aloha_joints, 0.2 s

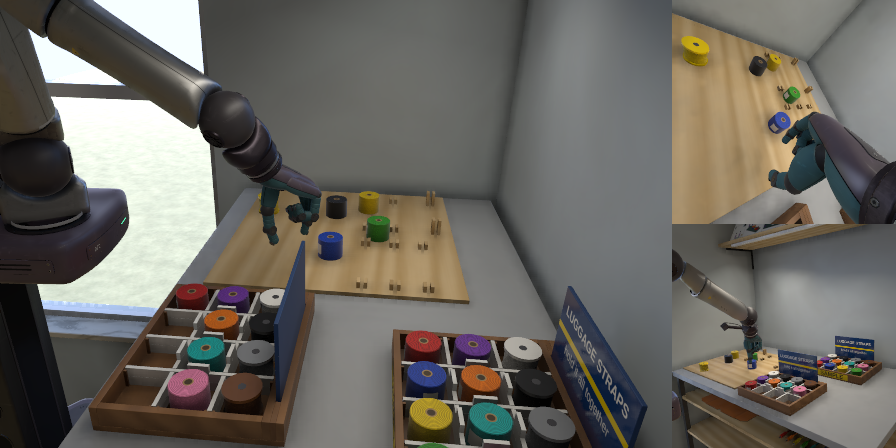R joints 64 28 51 107 17 37 -72, 505 -73 86, -1 0 -100, 76 65 0, 30, tips 15 16 124, 15 78 126, 7 44 74, -10 41 66, -21 39 59. Torso joints 598. Base. Camera 576 -857 455, 1 91 -41, 100 0 2
[1.115, 0.492, 0.892, 1.861, 0.293, 0.639, -1.263, 0.31, 0.015, 0.016, 0.124, 0.015, 0.078, 0.126, 0.007, 0.044, 0.074, -0.010, 0.041, 0.066, -0.021, 0.039, 0.059, 0.598, 0.000, 0.000, 0.000]

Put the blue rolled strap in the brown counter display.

[0.895, 0.539, 0.813, 1.775, 0.232, 0.582, -1.110, 0.31, 0.015, 0.016, 0.124, 0.015, 0.078, 0.126, 0.007, 0.044, 0.073, -0.010, 0.041, 0.066, -0.022, 0.039, 0.058, 0.598, 0.000, 0.000, 0.000]
